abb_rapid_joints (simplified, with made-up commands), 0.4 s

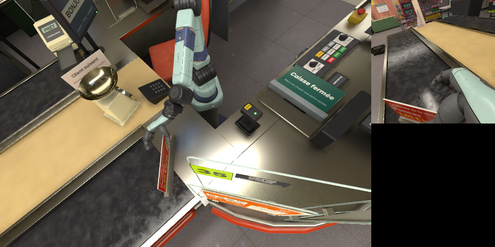R joints -22 -8 -42 116 -68 38 142, 446 -277 212, 72 -16 -67, -22 -98 0, 76, tips 15 1 125, 21 92 125, 4 93 126, -13 93 122, -27 91 109. Camera 754 -91 949, -46 -6 -89, 18 97 -16
MoveAbsJ [-21.6,-7.7,-42.1,115.8,-67.7,37.7,141.9], v10, fine, tool0;
g_MoveTo 76.4;
Set_thumb [15.2,1.2,124.6];
Set_index [21.1,92.4,125.4];
Set_middle [4.4,92.7,125.6];
Set_ring [-12.5,93.2,122.1];
Set_little [-26.9,90.5,108.7];

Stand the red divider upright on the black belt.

MoveAbsJ [-20.4,-3.0,-42.8,117.5,-70.9,32.9,148.2], v80, fine, tool0;
g_MoveTo 54.5;
Set_thumb [15.2,12.6,124.6];
Set_index [21.1,79.8,125.4];
Set_middle [4.4,80.2,125.7];
Set_ring [-12.5,81.7,121.5];
Set_little [-27.9,78.5,109.7];
